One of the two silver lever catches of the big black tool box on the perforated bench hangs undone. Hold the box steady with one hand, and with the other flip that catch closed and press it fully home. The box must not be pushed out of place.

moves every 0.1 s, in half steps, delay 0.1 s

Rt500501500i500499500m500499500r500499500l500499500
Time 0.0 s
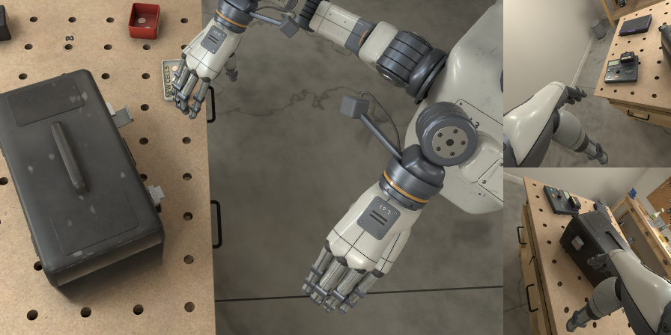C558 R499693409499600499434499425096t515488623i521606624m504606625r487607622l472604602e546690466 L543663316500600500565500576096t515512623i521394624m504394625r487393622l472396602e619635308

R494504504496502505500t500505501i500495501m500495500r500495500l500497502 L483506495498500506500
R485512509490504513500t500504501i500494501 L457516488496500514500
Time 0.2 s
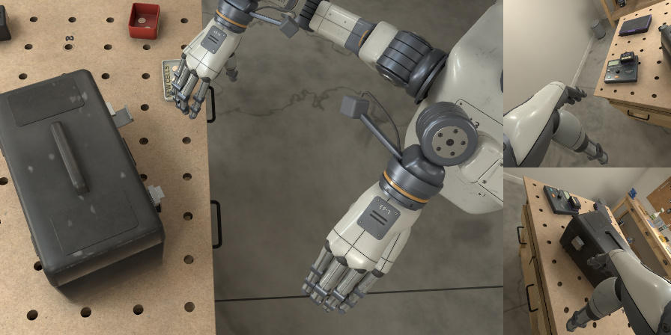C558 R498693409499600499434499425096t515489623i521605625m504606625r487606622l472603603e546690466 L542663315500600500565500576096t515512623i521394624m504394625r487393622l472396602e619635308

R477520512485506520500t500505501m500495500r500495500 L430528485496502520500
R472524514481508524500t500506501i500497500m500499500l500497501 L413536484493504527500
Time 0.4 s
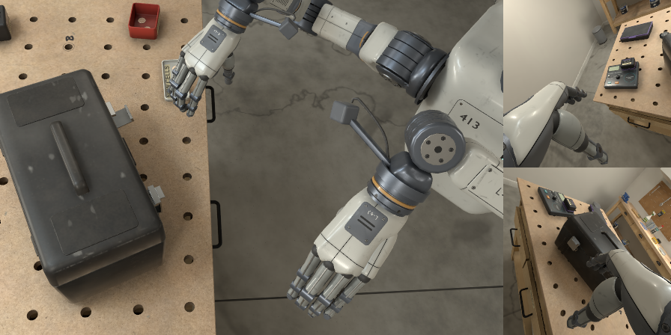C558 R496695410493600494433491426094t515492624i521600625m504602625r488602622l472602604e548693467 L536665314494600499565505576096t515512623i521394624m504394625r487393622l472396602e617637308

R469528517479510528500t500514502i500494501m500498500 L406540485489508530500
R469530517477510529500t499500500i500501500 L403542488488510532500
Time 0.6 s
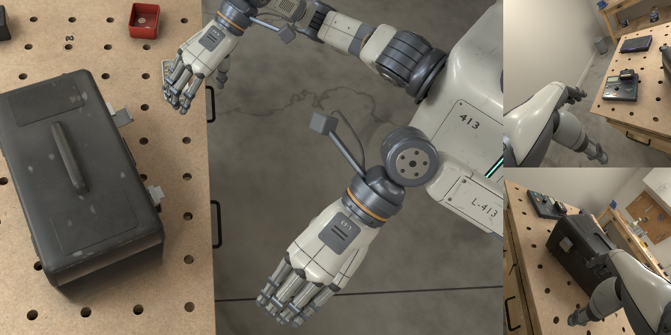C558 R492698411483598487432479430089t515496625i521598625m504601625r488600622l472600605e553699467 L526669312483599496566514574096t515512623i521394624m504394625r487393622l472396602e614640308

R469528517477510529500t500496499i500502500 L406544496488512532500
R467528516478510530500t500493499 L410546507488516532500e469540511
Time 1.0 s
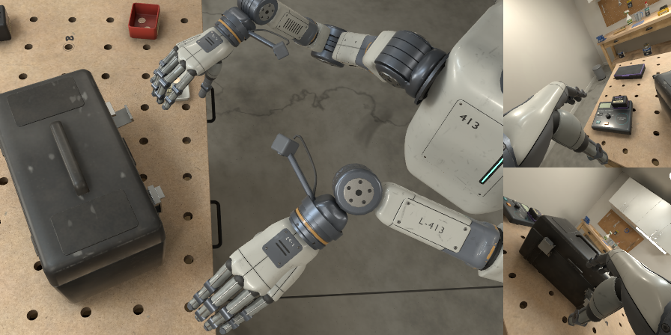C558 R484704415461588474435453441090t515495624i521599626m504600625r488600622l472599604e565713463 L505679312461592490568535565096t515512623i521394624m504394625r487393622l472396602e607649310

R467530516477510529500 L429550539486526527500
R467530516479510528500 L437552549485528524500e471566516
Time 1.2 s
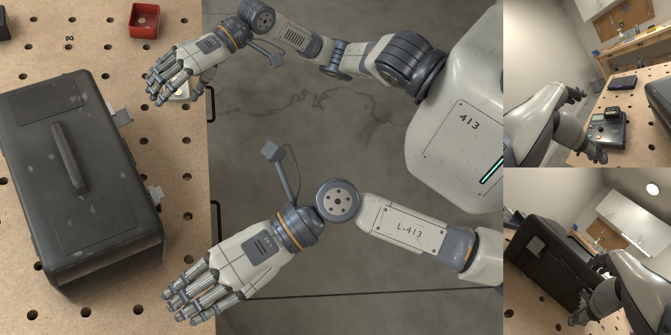C558 R480707417450580468438441448090t515494624i521599626m504600625r488600622l472599604e570720459 L496684315452587490570545556096t515512623i521394624m504394625r487393622l472396602e603654312

R467530516479510528500 L446552559487530520500
R465530515478510530500 L456552566488532519500e479566519
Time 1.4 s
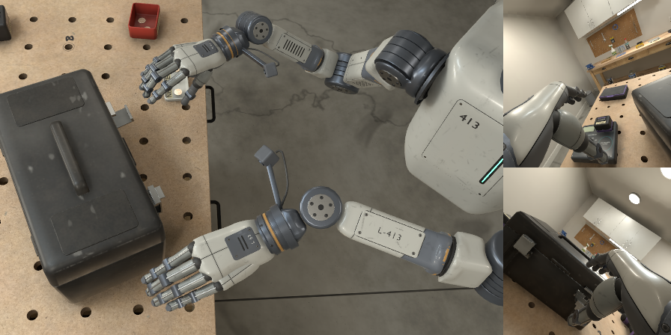C558 R476710418441572464443431455090t515494624i521599626m504600625r488600622l472599604e574725453 L490689321444582491571553546096t515512623i521394624m504394625r487393622l472396602e600661314

R465530515478510530500e507522464 L465552572488532517500e484568521
R466532514478510530500e496532433 L472552575490532513500
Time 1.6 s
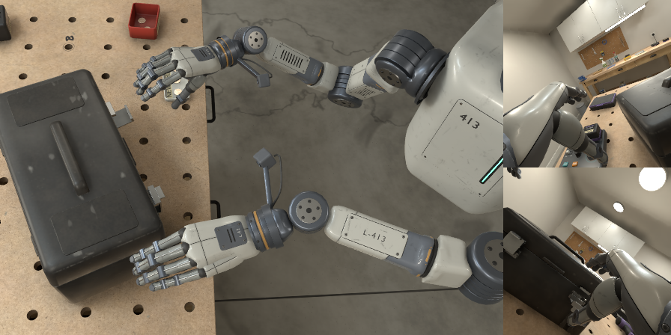C558 R472713420432561460450421464090t515494625i521599626m504600625r488600622l472599604e576729447 L485695329438578495572560534096t515512623i521394624m504394625r487393622l472396602e598668316

R467532516479510528500e482534411 L481550579491532511500
R468528512480508526500 L488550578490532509500
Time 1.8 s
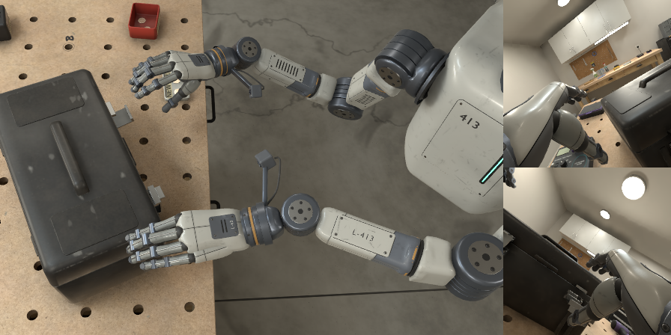C558 R468716422424550458458413473090t515494625i521599626m504600625r488600622l472599604e576732441 L482700338434575500573564523096t515512623i521394624m504394625r487393622l472396602e596674319

R473524512483508523500 L493542567493526506500
R478520510488508519500 L498532556494522504500
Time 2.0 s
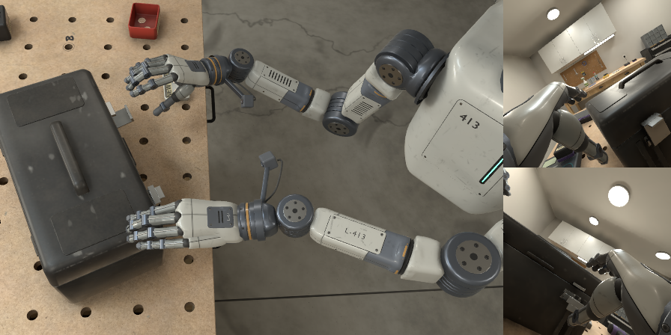C558 R465718423419539457466408481090t515494625i521599626m504600625r488600622l472599604e573735432 L481706347432573505573567512096t515512623i521394624m504394625r487393622l472396602e595679322

R487512505493506512500 L501520533497514503500
R495504502
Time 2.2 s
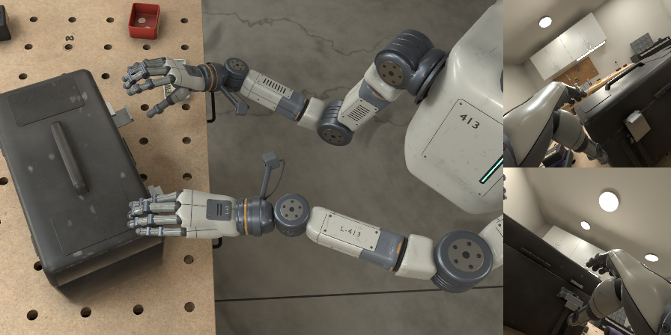C558 R462720424415532458471405486090t515494625i521599626m504600625r488600622l472599604e570736426 L481709352432573508573568505096t515512623i521394624m504394625r487393622l472396602e594683324

hold
R500500500
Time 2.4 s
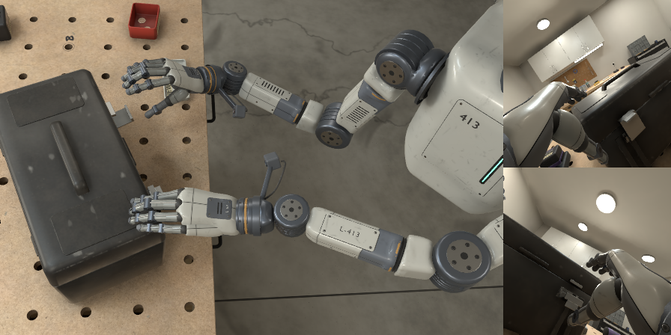C558 R462720424414530458473405487090t515494625i521599626m504600625r488600622l472599604e569736424 L481709353431572509573568504096t515512623i521394624m504394625r487393622l472396602e594684324

hold
hold
R483502495499498502500 L503514503
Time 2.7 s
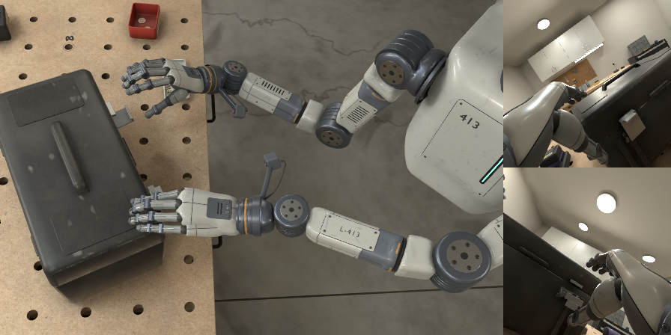C558 R462720424415531458472405487090t515494625i521599626m504600625r488600622l472599604e569736425 L481709353432572509573568504096t515512623i521394624m504394625r487393622l472396602e594684324

R467504490 L505528509
R461504485498498506500 L503532508
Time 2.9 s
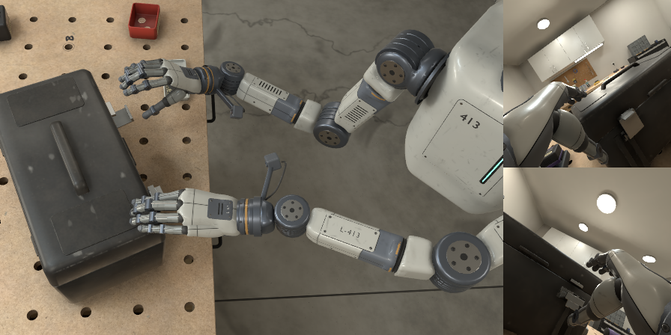C558 R460720424415530457473405487090t515494625i521599626m504600625r488600622l472599604e568735424 L482711353432572509573568505096t515512623i521394624m504394625r487393622l472396602e595685324

R465502485497500507500 L501528503
R477490488 L500520500
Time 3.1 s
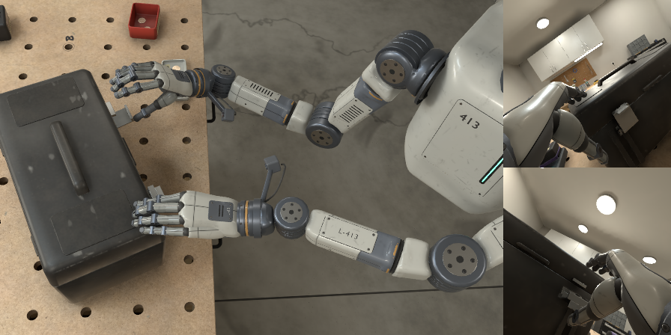C558 R455721422414527457475404488090t515494625i521599626m504600625r488600622l472599604e563734423 L482714354432572509573568505096t515512623i521394624m504394625r487393622l472396602e595688325

R488476493500500500500 L500514500
R491464496507500490500 L500512500
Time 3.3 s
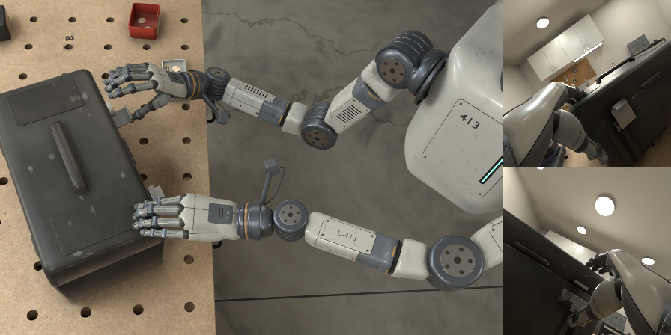C558 R453719421414526457476404488091t515493624i521599626m504600625r488600622l472599604e560733422 L482716354431572509573569505096t515512623i521394624m504393625r487393622l472396602e595690326

R487462494511500479500 L500512500
R485464494515500471500t500502500 Lm500503501
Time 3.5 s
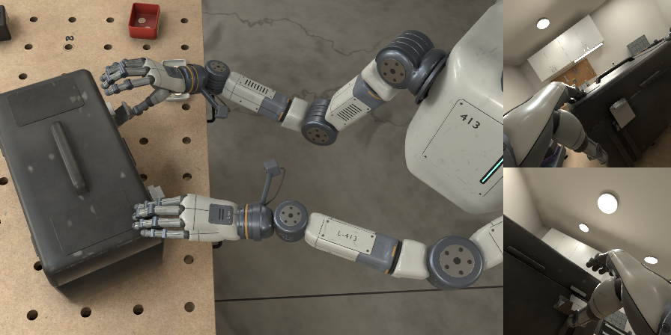C558 R452715420416532457471405485092t515493624i521599626m504600625r488600622l472599604e560733424 L482717354431572509572569504096t515512623i521393624m504391625r487392621l472396602e595691327

R483474493515500470500
R482484490515500470500e488464584 Li500502501m500505501r500503501
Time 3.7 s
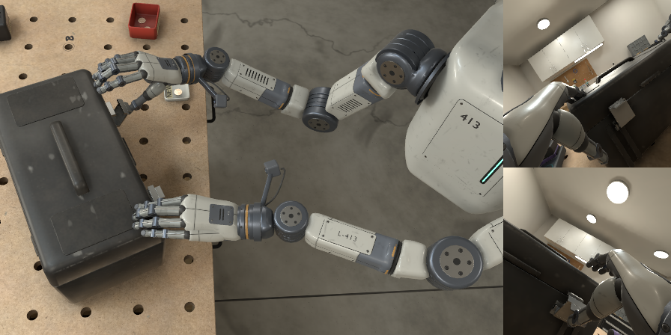C558 R451712420420544460461410480091t515494624i521599626m504600625r488600622l472599604e561731432 L482717354431572509572569504096t515512623i521393624m504391624r487391621l472396602e596691327

R481492489514500467500
R481500489514500469500 Lm500506502
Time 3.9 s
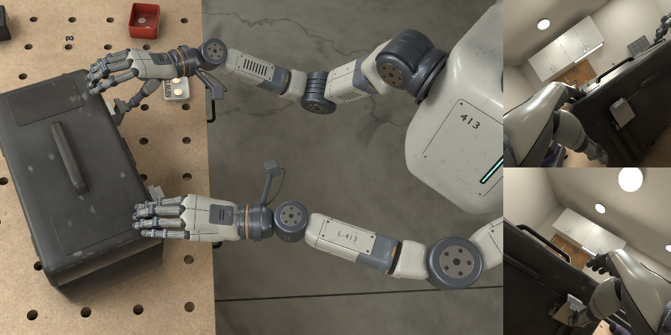C558 R449711419426556463451417474090t515494624i521599626m504600625r488600622l472599604e559728441 L482717354431571509572569505096t515512623i521393624m504391624r487391621l472396602e596692327

R483506493512502472500 Li500503501m500506502r500503501
R491506496508502482500 Lm500507502r500504501
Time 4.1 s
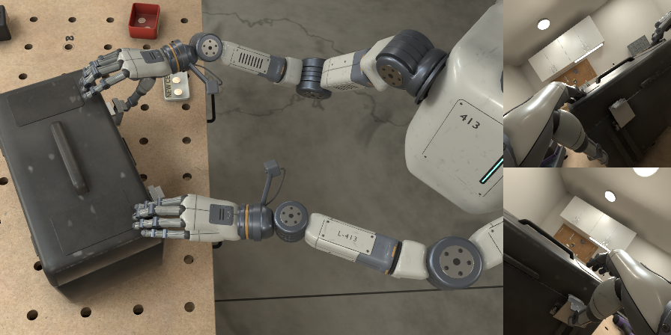C558 R447711418432565466442424470090t515494624i521599626m504600625r488600622l472599604e556723447 L482717354431571509572569505096t515512623i521393624m504391625r487392621l472396602e596692327

R496502500
Rt500501501 Lm500507501
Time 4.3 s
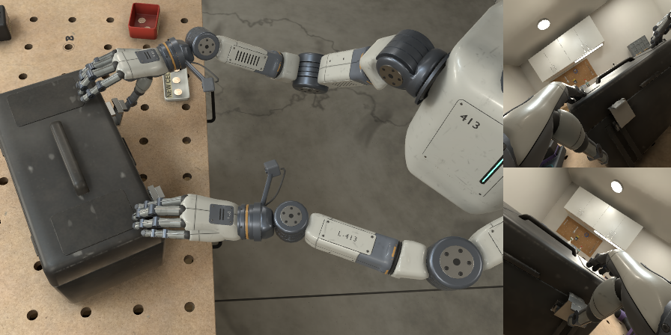C558 R447712417436570468438428469090t515494624i521599626m504600625r488600622l472599604e554721448 L482717354431571509572569504096t515512623i521394624m504391625r487392621l472396602e596692327

Lm500508501
Rt500506500i500495500m500495500r500495500l501485505
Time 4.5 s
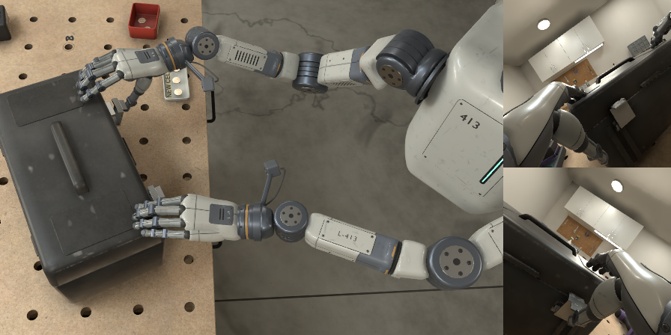C558 R447712418436570468438428469091t515494625i521599626m504600625r488600622l472599604e554721448 L482717354430571509572569504096t515512623i521394624m504392625r487393621l472396602e596692327

R498500499t500499500l501483505 Li500503501
Rm500495500r500495500 Lm501508502r500504501
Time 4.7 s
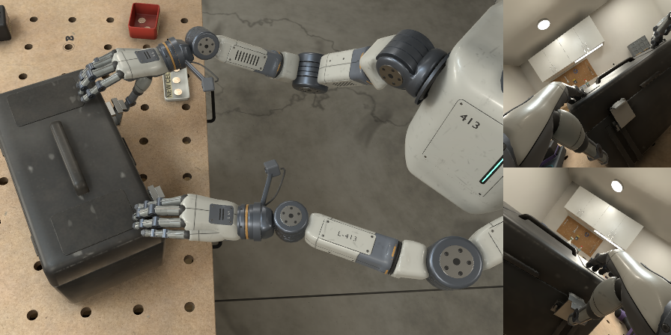C558 R447712418436570468438428469085t515497625i521596626m504597625r488598622l472592607e554721448 L482717354431571509572569504096t515512623i521394624m504392625r487393621l472396602e596692327

Ri500496500m500495500r500495500l500493501
R498500499i500496500m500495500r500495500l500495500 Lm501509502
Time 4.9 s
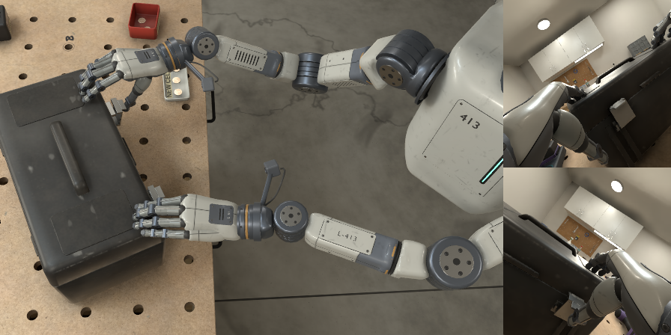C558 R446712418436570468438428469086t515493625i521594626m504594625r488594622l473582609e553721448 L482716354430571509572569504096t515512623i521394624m504392625r487393621l472396602e596692327

Rt500499500i500496500m500495500r500495500 Lr501504501
R498500499i500496500m500495500r500495500l500496500
Ri500501500m500499500r500495500l500500501
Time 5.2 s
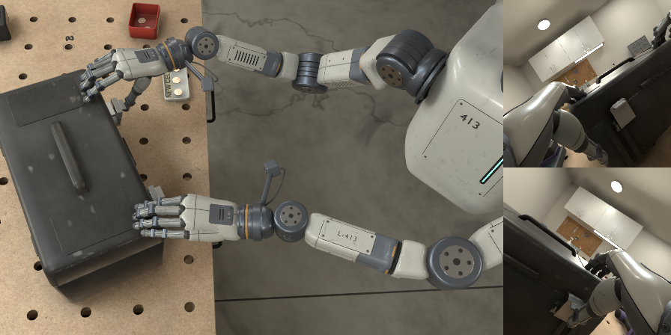C558 R446712417436570468438428469084t515492624i521591625m504591625r488590622l473579609e553720448 L482716354430571509572569504096t515512623i521394624m504392625r488393621l472396602e596692327

Rt500507502i500497500m500499500r500497500l500510500
Lm500510502
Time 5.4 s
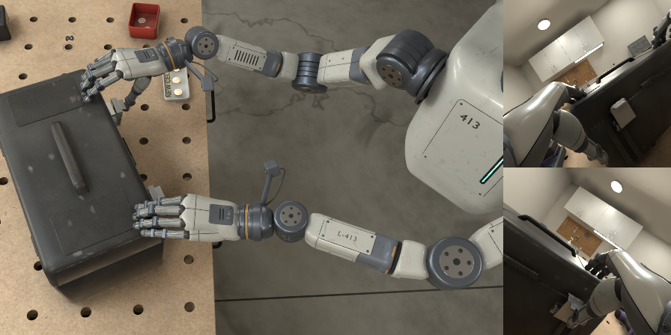C558 R446711417436570468438428469083t515492624i521591626m504590625r488587622l472579610e553720448 L482716354430571509572569504096t515512623i521394624m504392625r488393621l472396602e596692327

Rt500507501m500498500r500499500l500506499 Lm500510501
Lr500503502
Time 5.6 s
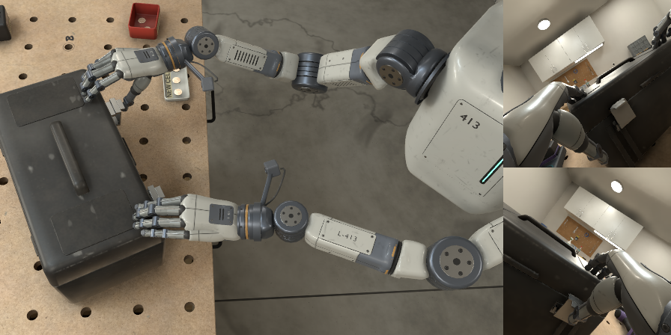C558 R446711417436570468438428469077t515497626i521590625m504590625r488587622l472588609e553720448 L482716354430571509572569504096t515512623i521394624m504393625r488393621l472396602e596692327

Rt500502500i500497500
Rt500502500m500497500r500498500l500499500
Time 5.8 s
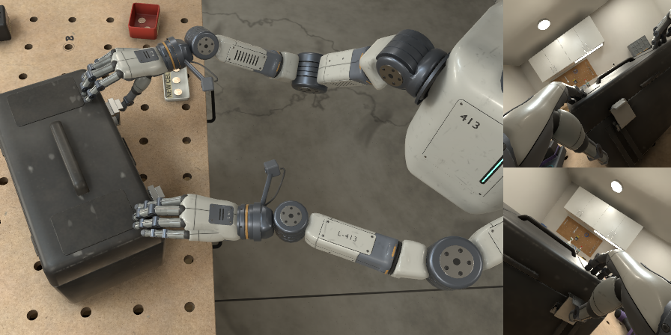C558 R446711417436570468438428469074t515500626i521589625m504590625r488586622l472587609e553720448 L482716354430571509572569504096t515512623i521394624m504393625r488393622l472396602e596692327

Ri500496500
Rr500498500l500499500 Li500503500r499503500
Rt500501500m500497500r500498500l500499500 Lm500510502
Li499504501
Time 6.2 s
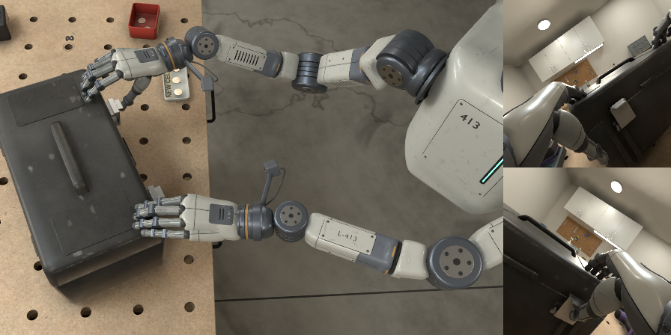C558 R446711417436569468438428469072t515502626i521588625m504589625r488585622l472586609e553720448 L482716354430571509572570504096t515512623i521395624m504393625r488393622l472396602e596692327

R498502499t500501500r500499500 L501514498i499505502
R496500498 Li499507502
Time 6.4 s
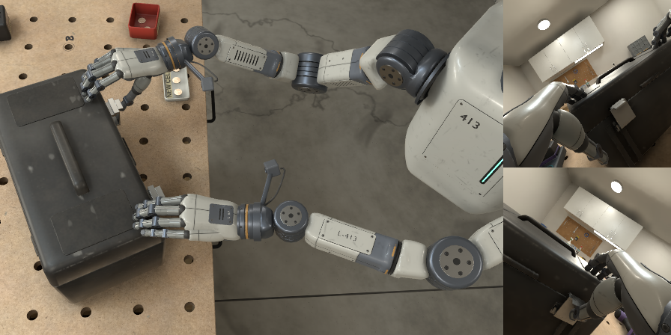C558 R446711417436569468438428469072t515502626i521588625m504589625r488585622l472585609e553720448 L482716354430571509572570504096t515512623i521395624m504393625r487393622l472396602e596692327

R494500498i500497500 L501516498i500508502m500511501r500503501
R494498498t500502500r500499500l500499500 L498518499i500509502
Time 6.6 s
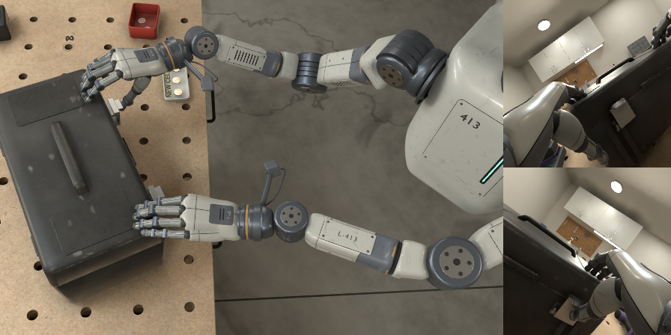C558 R446711417436570468438428469071t515502626i521588625m504588625r488585622l472585609e553720448 L482716354430571509572570504096t515512623i521395624m504393625r487393622l472396602e596692327

Rt500504500 Li500510502
R494498498t500506500i500498500m500498500r500499500 Li500511503
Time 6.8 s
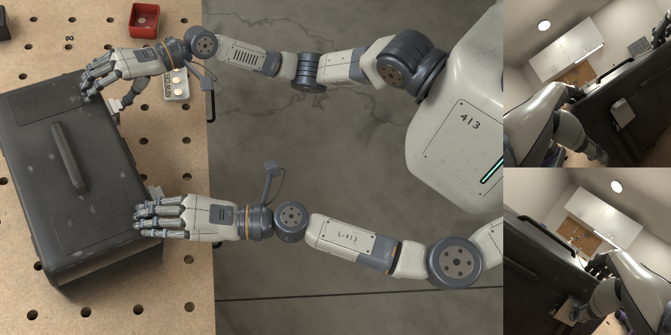C558 R446711417436570468438428469071t515500626i521586625m504587625r488584622l472585609e553720448 L482716354430571509571570504096t515512623i521396624m504393625r487393622l472396602e596692327

R494496498t500507500i500497500r500499500l500499500 L501518498i500512503m500511502
R494496498t500510501i500496501m500497500
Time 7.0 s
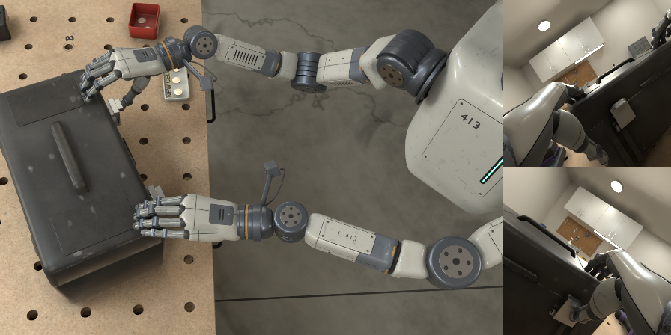C558 R446711417436570468438428469071t515500625i521586625m504586625r488584622l472584609e552720448 L482716354430571509571570504096t515512623i521396624m504393625r487393622l472396602e596692327

Rt500512501i500496501r500499500l500498500 Lr501502501
Rt501514501i500495500m500497500r500498500 Li499513503
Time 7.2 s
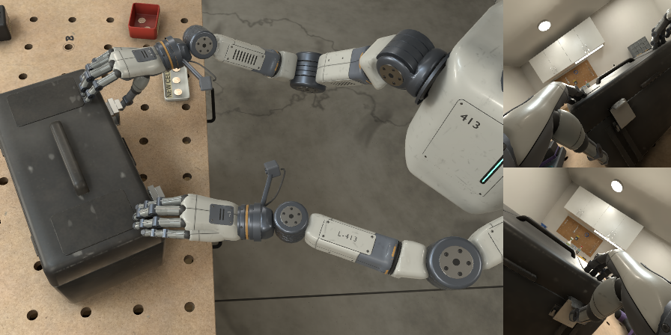C558 R445711417436570468437428469070t515500625i521585625m504586625r488583622l472583609e552720448 L482716354430571509571570504096t515512623i521396625m504393625r487393622l472396602e596692327

Rt501515500
Rt501516500i500494499m500497499r500498500 Lm501512502r500502500
